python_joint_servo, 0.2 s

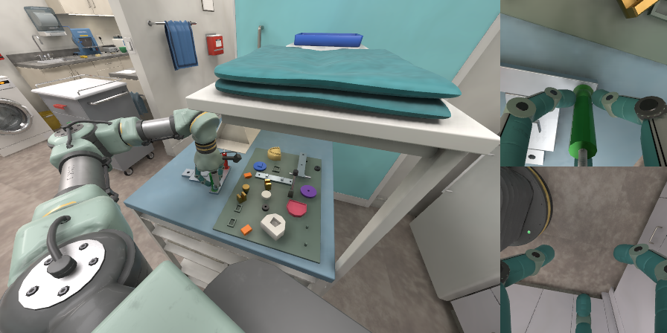R joints 87 102 -79 138 -123 116 -91, 233 -440 57, 0 0 -100, -3 -100 0, 70, tips 0 -43 147, 38 22 147, -37 21 147. L joints 85 77 -80 122 -127 117 -112, 368 392 45, 0 0 -100, -46 -89 0, 20, tips 0 18 145, 15 -9 145, -15 -9 145. Torso joints 305. Base. Head 34 40. Camera 93 48 479, 63 43 -65, 56 -83 0
right.servo_j([1.518, 1.787, -1.382, 2.417, -2.142, 2.032, -1.582])
right.gripper.move(0.070)
right.move_thumb(0.000, -0.043, 0.147)
right.move_index(0.038, 0.022, 0.147)
right.move_middle(-0.037, 0.021, 0.147)
left.servo_j([1.490, 1.350, -1.394, 2.137, -2.223, 2.045, -1.949])
left.gripper.move(0.020)
left.move_thumb(0.000, 0.018, 0.145)
left.move_index(0.015, -0.009, 0.145)
left.move_middle(-0.015, -0.009, 0.145)
torso.move(0.305)
base.move(0.000, 0.000, 0.000)
head.move(0.599, 0.699)

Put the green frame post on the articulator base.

right.move_index(0.037, 0.022, 0.146)
right.move_middle(-0.037, 0.022, 0.147)
left.servo_j([1.430, 1.344, -1.323, 2.135, -2.242, 2.074, -1.343])
left.move_thumb(0.000, 0.019, 0.145)
left.move_middle(-0.015, -0.008, 0.145)
